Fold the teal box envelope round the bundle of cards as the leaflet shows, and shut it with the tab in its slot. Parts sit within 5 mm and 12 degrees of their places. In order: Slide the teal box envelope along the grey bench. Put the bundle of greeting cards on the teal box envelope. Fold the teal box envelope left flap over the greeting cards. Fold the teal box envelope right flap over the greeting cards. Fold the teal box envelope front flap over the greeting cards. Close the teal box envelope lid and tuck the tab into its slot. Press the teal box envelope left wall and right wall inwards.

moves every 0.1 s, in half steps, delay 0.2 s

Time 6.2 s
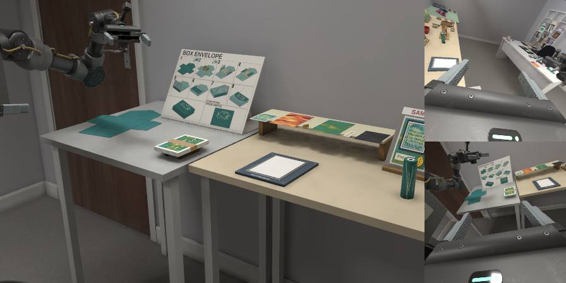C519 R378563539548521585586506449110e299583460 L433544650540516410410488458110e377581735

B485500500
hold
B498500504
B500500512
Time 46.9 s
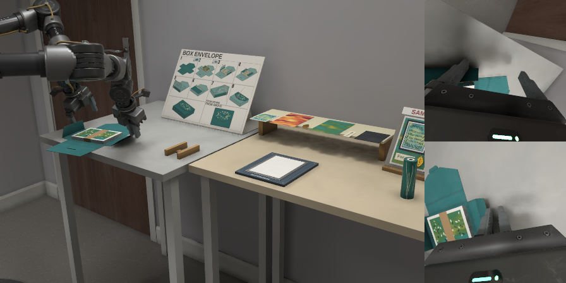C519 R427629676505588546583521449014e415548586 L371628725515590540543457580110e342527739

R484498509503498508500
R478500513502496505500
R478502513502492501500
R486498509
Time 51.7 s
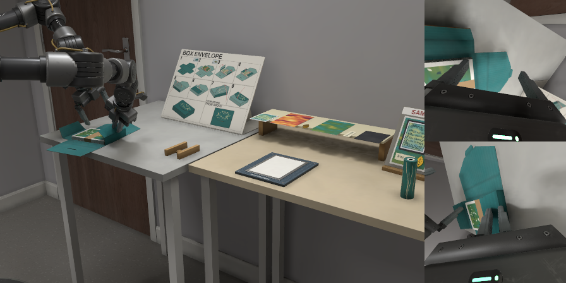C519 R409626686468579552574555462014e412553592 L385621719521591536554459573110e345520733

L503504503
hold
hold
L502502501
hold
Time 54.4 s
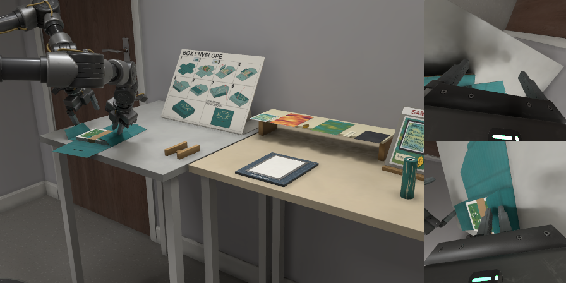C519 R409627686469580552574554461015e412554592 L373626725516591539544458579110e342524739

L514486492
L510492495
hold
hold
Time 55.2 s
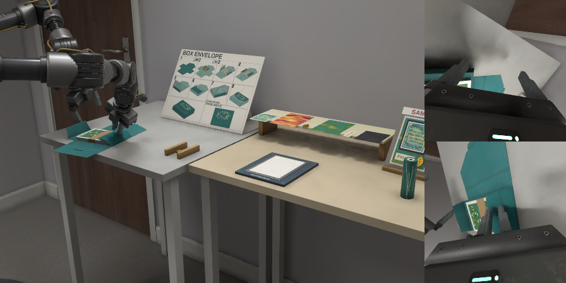C519 R409627686469580552574554461015e412554592 L376622724516590540543457579110e342521737

hold
hold
hold
R522486487499500497500 L496500500
R546472475497502490500 L492502503
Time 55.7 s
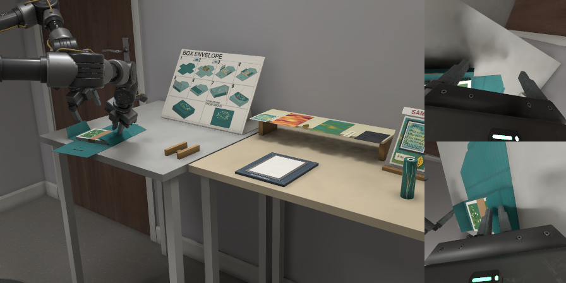C519 R409627686469580552574554461015e412554592 L376622724516590540543457579110e342521737

R567470466493504478500 L486502508
R566482463490504470500 L479504509
R557496468488502463500 L473506513
R546504475488502463500 L468510517
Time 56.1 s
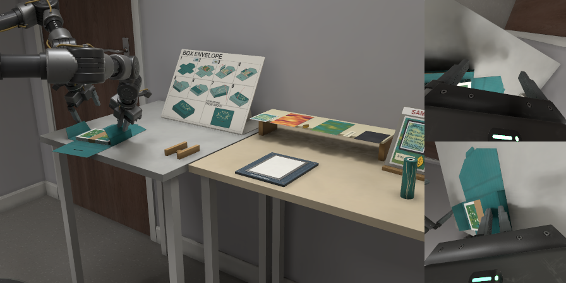C519 R417623682475583551577549459015e414549589 L374622725516590540544457579110e341521738

R535516481489502462500 L468512517
R527524487488502463500e498484512 L470514516
R511536494487502463500 L476516512
R500538500488502463500 L481516510
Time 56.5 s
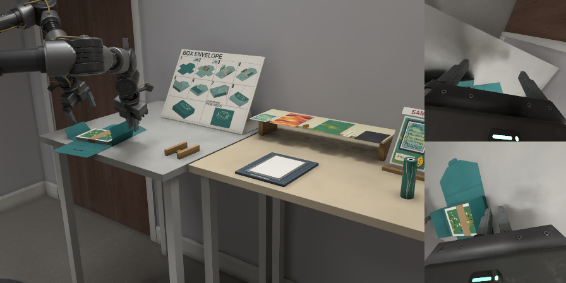C519 R427624677497590544586525455015e414544588 L369624728517590539543457579110e338522742

R487540506492500471500 L487512506
R479536509494500483500 L495510502
R473524513497500492500
R468510516 L500502500
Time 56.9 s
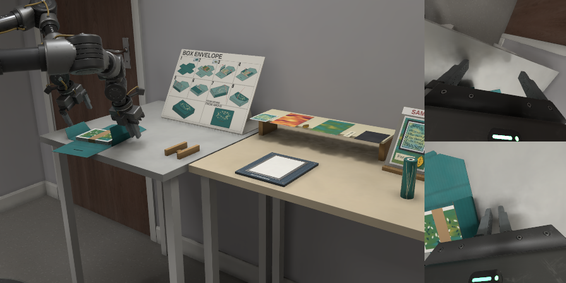C519 R427631676519591538589501454015e413544593 L365627730517590540543457579110e337525744

R468502517499500497500
R465500519
R465500519
R466500517
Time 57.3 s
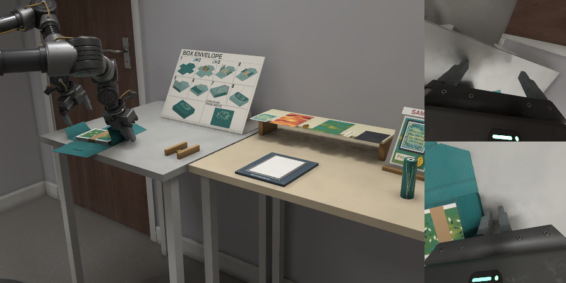C519 R422634679522591536589497454015e411545598 L365627730516590540543457579110e337525744

R470500516
R476500512
R484500509
hold
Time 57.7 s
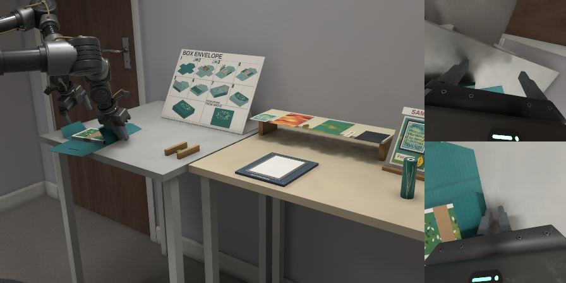C519 R415634682523591536589496454015e409546602 L365627730516590540543457579110e337525744

hold
hold
L514502492e512496485
L527504485
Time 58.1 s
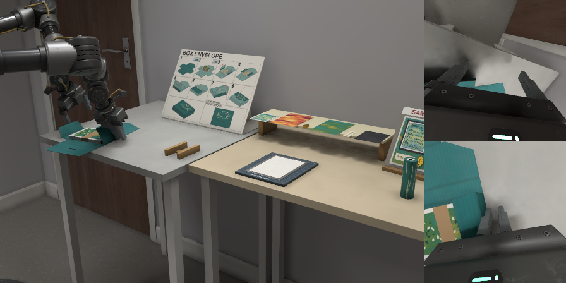C519 R413634684523591536589496454015e408546603 L365627730516590540543457579110e337525744

L535504481
L530502484
L521500489
L516500491
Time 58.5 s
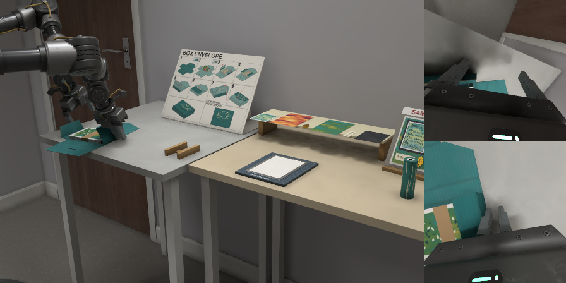C519 R413634684523591536589496454015e408546603 L369628728516590540543457579110e340525741

L513500494
L511500494
L510496495
L508494495
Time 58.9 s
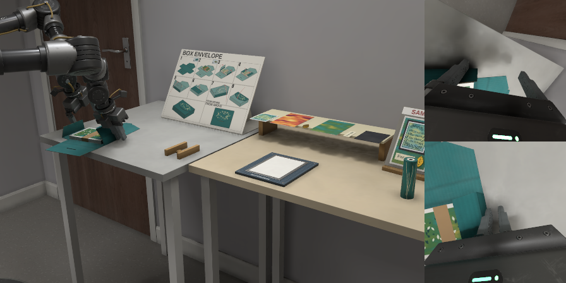C519 R413634683523591536588496454014e408546603 L372628726516590540544457579110e342526739

L508492495
L508492495
L508492495
L508492495
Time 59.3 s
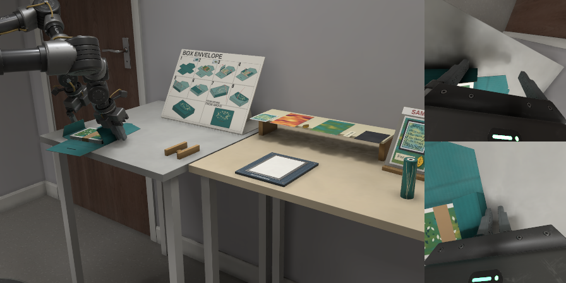C519 R414634683523591535588495453014e408546603 L373627726516590540545457579110e342525738

L506494496
hold
hold
hold
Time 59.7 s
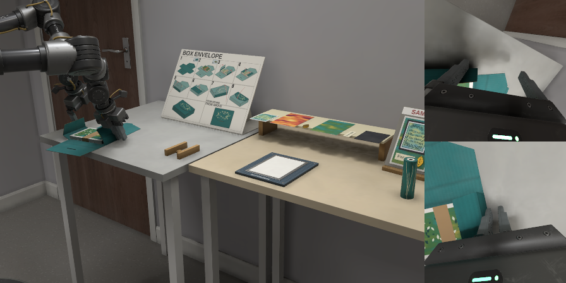C519 R414634683523591535588495453014e408546603 L373626725516590540545457579110e342524738

hold
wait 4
L508496497
L512490496499500497500
L516486493
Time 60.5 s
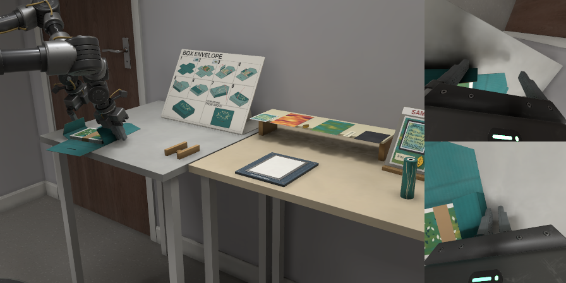C519 R414634683523591535588495453014e408546603 L373626725516590540544457579110e342524738

L516488493
L516490491
L516492491
L516494491
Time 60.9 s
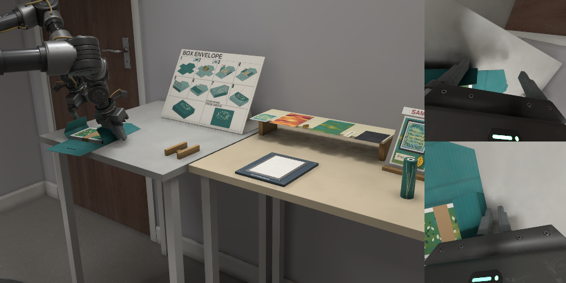C519 R414634683523591535588495453014e408546603 L375623724516590540545458579110e342522737

L516496491
L516500491
L514500492
L511502494
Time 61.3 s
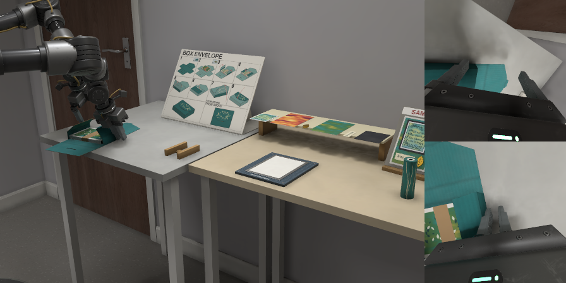C519 R413634683523591536589496454014e408546603 L379622723517590540544457579110e343522735

L511502494
hold
hold
hold
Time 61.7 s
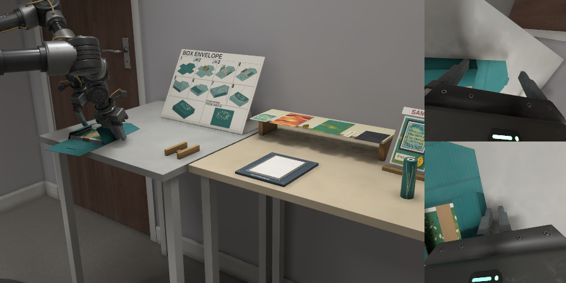C519 R413634683523591536589496454014e408546603 L381622721516590540544457579110e345522734

R508498495502502505500 L494500504
R519494490505502510500 L486498509
R530486484510502519500 L475496516500500500500
R531478482513502527500 L469494518
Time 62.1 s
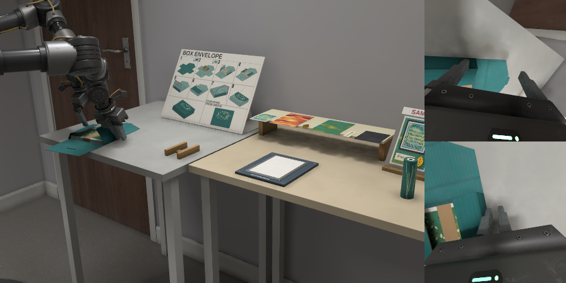C519 R413634683522591536588497453015e409546603 L381623721517590539544457579110e345522734

R522470487517502532500 L469488518
R513464494517500532500 L473480515e481478516
R505466498514498529500 L480478512e482474512
R500472500511498521500 L489480506
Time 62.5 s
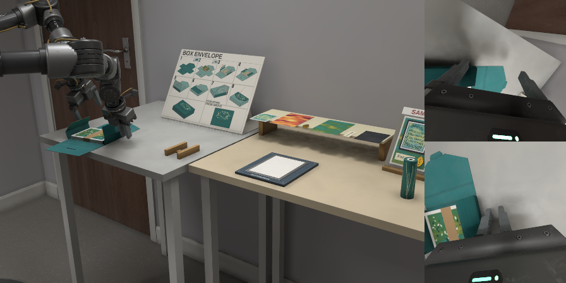C519 R419630680508590543587515452015e413547592 L376621725517590539544457579110e341521738

R500486500506500513500 L495488502
R500494500
hold
hold
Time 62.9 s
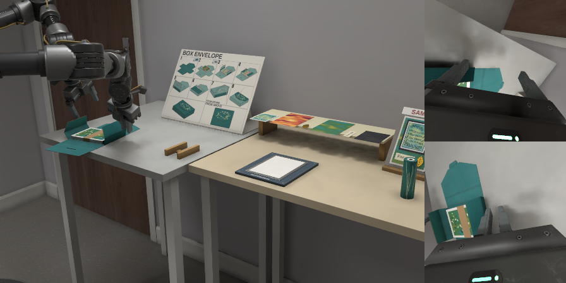C519 R420625680494586550583532455015e415547587 L373617726517590539544457579110e339517740

R490496505500500500507 L506496496
R479492509 L512494492
R473490515500498504500 L517492489
R473494515501498509500 L519494490
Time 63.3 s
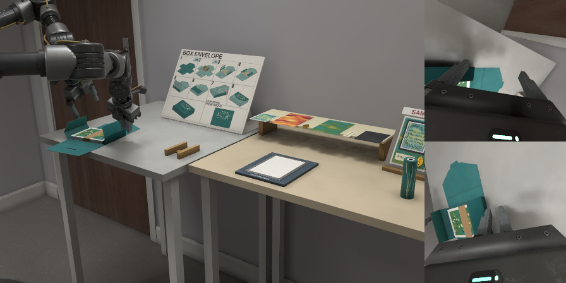C519 R418624681493586550583533455022e415547587 L374617726517590539544458579110e339517739

R475500514502498511500 L521496491
R476506512503498514500 L521500489
R480508512502498516500 L520502488
R481510510502498516500 L518504488500502500500
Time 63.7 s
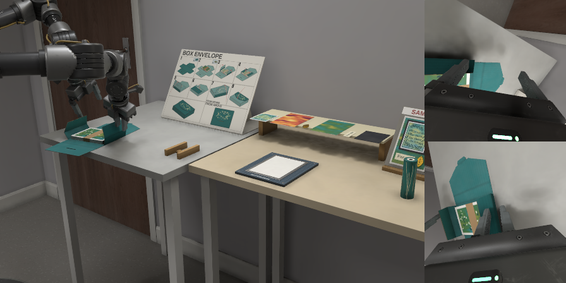C519 R413624683488585551581538456022e414547589 L378616724516590539544457579110e341517737

R486510509503498514500 L517506489
R486512508503498514500 L514508492
R492512505503498514500 L514510492500504500500
R495510502502498511500 L513512494500508500500
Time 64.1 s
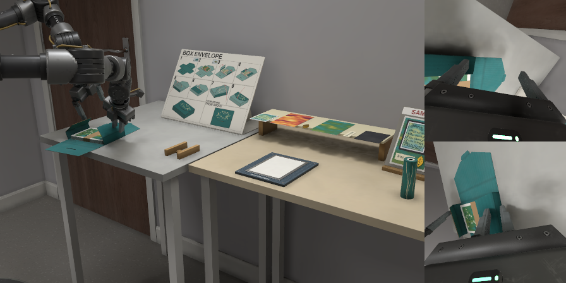C519 R410626686478583552577547458022e413551590 L381617722517590539545458579110e343518734

R500510500501498509500 L513514494500512500500
R501510498499498508500 L510512495498514499500
R503510499 L508512497497514501500
R503508499 L507512498497514501500
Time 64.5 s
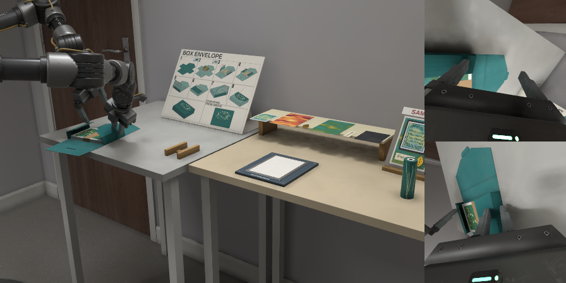C519 R409628686471580553574554460022e413554591 L384619720519590538550458576110e344520733

R503506499 L505508498
L503504499500504500500
hold
hold
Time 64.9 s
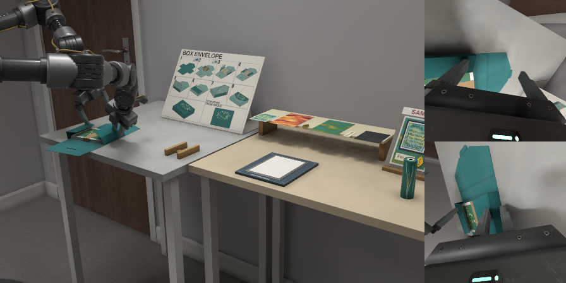C519 R409629686469580552573555460022e412555592 L385621720521591535555459573110e343521735

hold
hold
R500500500499498497500
R503502499
R505502498498500495500
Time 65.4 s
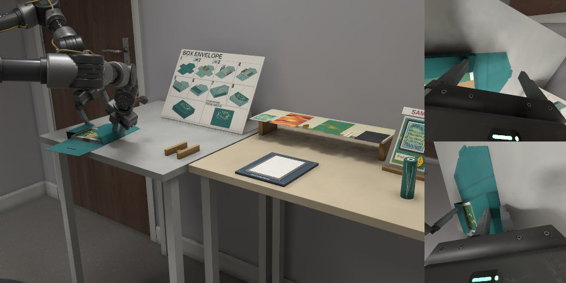C519 R409629686469580552573555460022e412555592 L385621720521591535555459572110e343521735

R508500495498502493500
R511500494
R510500495500502496500
R505500498
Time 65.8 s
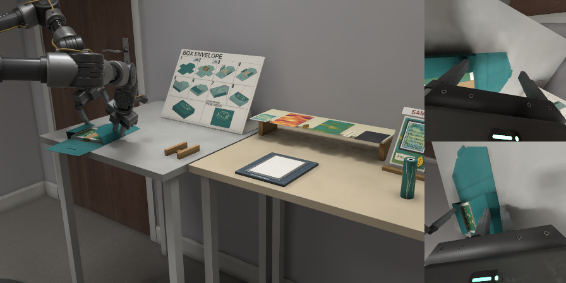C519 R410629685472581551575552459022e412554592 L385621720521591535555459572110e343521735

hold
hold
R500488500498500495500
R500478500497500492500
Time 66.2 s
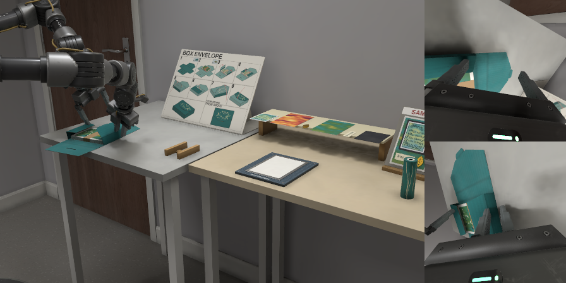C519 R412629684474582551576550458022e413553591 L385621720521591535555459572110e343521735

R495472502495500490500
R490476505497500492500
R483488511
R478504513499500502500
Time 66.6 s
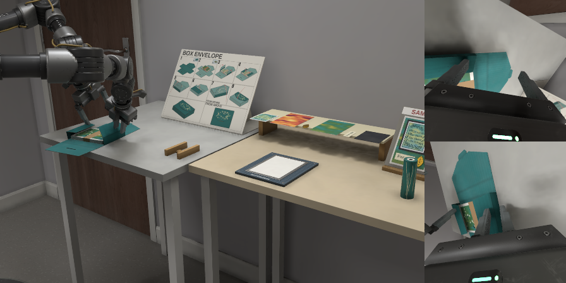C519 R411625685478584550578545457022e413550591 L385621720521591535555459572110e343521735

R478516513503498508500
R481520510506500511500
R487518506505500510500
R492514503503500508500
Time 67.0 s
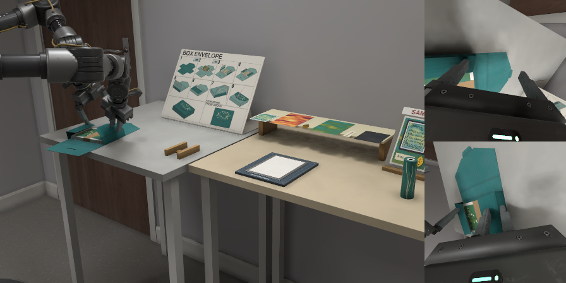C519 R407626687476583550578547458022e412550593 L385621720521591535555459572110e343521735

R495514502502500505500
R500514500503500503500
R505510498503500503500
R510506495503500503500
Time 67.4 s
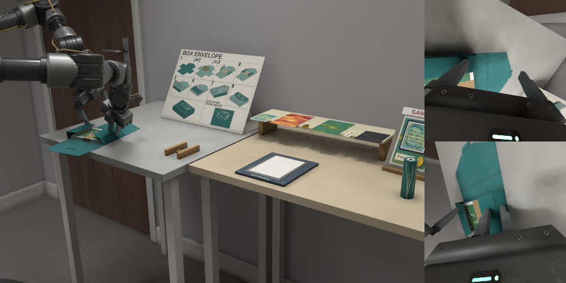C519 R406629688472581552575552459022e412555593 L385621720521591535555459572110e343521735

R514504492
R514502492
R514504491
R516506491
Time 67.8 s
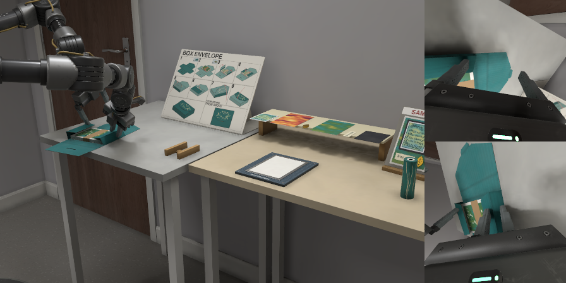C519 R407630687470579554574555460022e412556591 L385621720521591535555459572110e343521735

hold
hold
hold
hold
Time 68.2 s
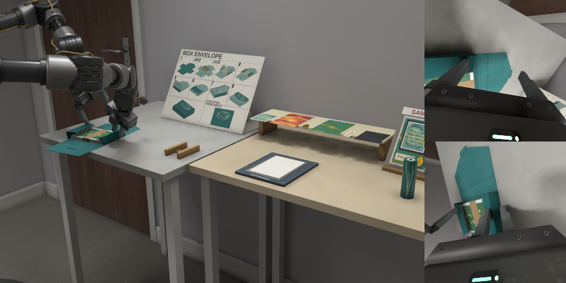C519 R409629686470579554574555461023e413556591 L385621720521591535555459572110e343521735

R506508496496500494500
R511506494492500488500
R514506491489500483500
R514508491488500482500
R514510491488500480500
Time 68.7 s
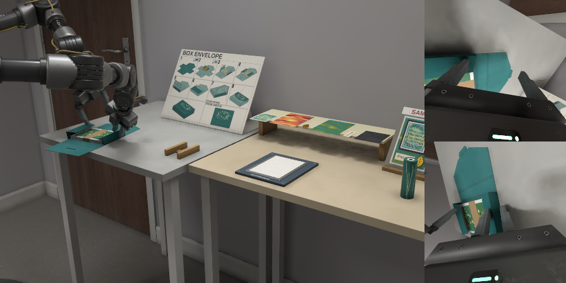C519 R410629685472580553575552460023e413555591 L385621720521591535555459572110e343521735

R514512492489500483500
R508512495492500486500
R501510498496500494500
R492504503500500504500
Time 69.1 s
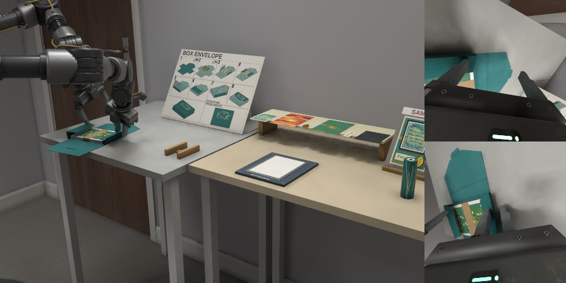C519 R413630684482586547580541457022e412551593 L385621720521591535555459572110e344521735

R486500508506500513500
R484498507509500516500
R486498508511500517500
R489498506509500516500
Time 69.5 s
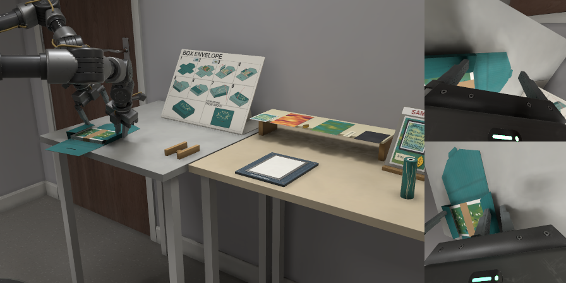C519 R413630684481586547580542457022e412552593 L385621720521591535556459572110e343521735

R489500506508500514500
R494500504505500508500
hold
R500500500
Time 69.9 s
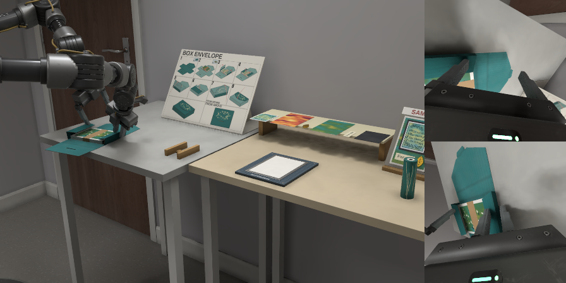C519 R410630685472580552575553459022e413555591 L385621720521591535555459572110e343521735

hold
hold
R497502501 L508502497500516500500
R495502502 L514502492499532502500
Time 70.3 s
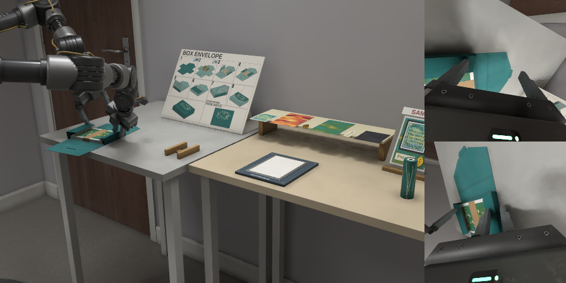C519 R410630685470579554574554460022e413556590 L385621720521591535555459573110e343521735

R492504503497498501500 L514502491497534503500e488496515
R494502504 L511502494497528501500e489496513
R497502503497498501500 L511502494497522501500e492498510
L509502493499522502500
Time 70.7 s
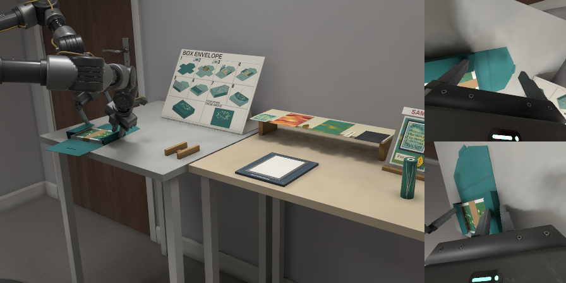C519 R409630686470579553574555460022e412556591 L387621719525592531567461563110e342521737

L510502491499522504500
R500502500 L507504492499522504500
L509504493497522503500
L507504492497522503500
